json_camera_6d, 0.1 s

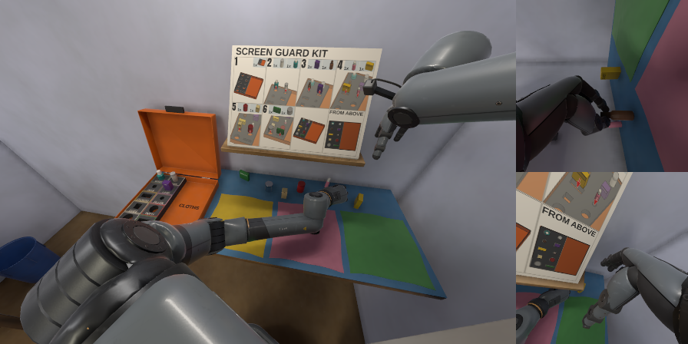R 328 -76 460, 0 74 67, 57 -55 61, 96, tips 17 -13 122, 29 106 123, 6 107 125, -18 107 121. L 318 92 744, 13 -8 99, -98 15 14, 1, tips 16 -32 123, 24 -55 125, 6 -44 68, -13 -40 60. Base. Head 35 42. Camera 628, 0 -74 -67
{"right": {"position": [0.328, -0.076, 0.460], "rotation": [-0.819, -0.384, 0.426, 0.573, -0.549, 0.609], "gripper": 0.096, "thumb": [0.017, -0.013, 0.122], "index": [0.029, 0.106, 0.123], "middle": [0.006, 0.107, 0.125], "ring": [-0.018, 0.107, 0.121]}, "left": {"position": [0.318, 0.092, 0.744], "rotation": [0.161, 0.985, 0.061, -0.979, 0.151, 0.140], "gripper": 0.001, "thumb": [0.016, -0.032, 0.123], "index": [0.024, -0.055, 0.125], "middle": [0.006, -0.044, 0.068], "ring": [-0.013, -0.040, 0.060]}, "base": [0.000, 0.000, 0.000], "head": [0.610, 0.733]}

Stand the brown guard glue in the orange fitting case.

{"right": {"position": [0.328, -0.076, 0.460], "rotation": [-0.819, -0.384, 0.426, 0.573, -0.549, 0.608], "gripper": 0.096, "thumb": [0.017, -0.013, 0.122], "index": [0.029, 0.106, 0.124], "middle": [0.006, 0.107, 0.125], "ring": [-0.018, 0.107, 0.121]}, "left": {"position": [0.317, 0.092, 0.739], "rotation": [0.161, 0.985, 0.061, -0.979, 0.151, 0.140], "gripper": 0.000, "thumb": [0.017, -0.038, 0.122], "index": [0.023, -0.049, 0.123], "middle": [0.006, -0.044, 0.066], "ring": [-0.013, -0.041, 0.059]}, "base": [0.000, 0.000, 0.000], "head": [0.610, 0.733]}
